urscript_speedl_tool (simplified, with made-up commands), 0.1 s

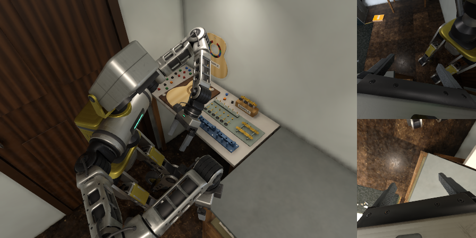R 38 728 265, 0 100 0, 31 0 95, 110. L -64 724 507, -52 70 -49, -43 28 86, 110. Base. Camera 950, -6 76 65, 100 8 0

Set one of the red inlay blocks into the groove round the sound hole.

right: speedl(in_tool([0.000, 0.000, 0.000, 0.00, 0.00, 0.00]), a=5)
right: rq_move(0)
left: speedl(in_tool([-0.083, -0.029, -0.095, 0.52, 0.42, -1.09]), a=5)
left: rq_move(0)
set_base([0.000, 0.000, 0.00])
